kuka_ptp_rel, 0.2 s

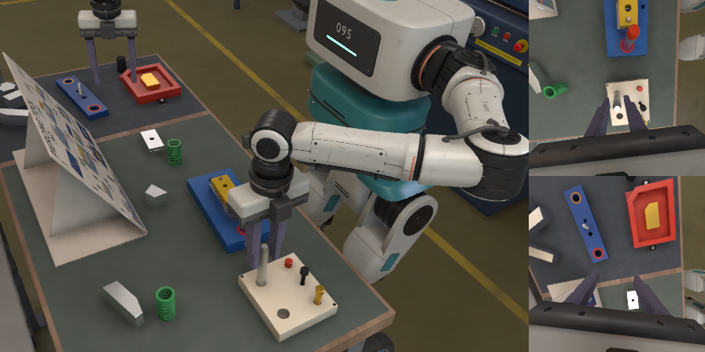R joints 116 54 -122 79 -73 83 129, 519 -400 978, 0 0 -100, -94 34 0, 78. L joints 102 50 -102 98 -83 86 -41, 478 260 948, 0 0 -100, -100 -3 0, 33. Torso joints 365. Base. Camera 830 757 1634, -43 -64 -64, -85 52 7

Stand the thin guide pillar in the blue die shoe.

L: GRIP(0.0)
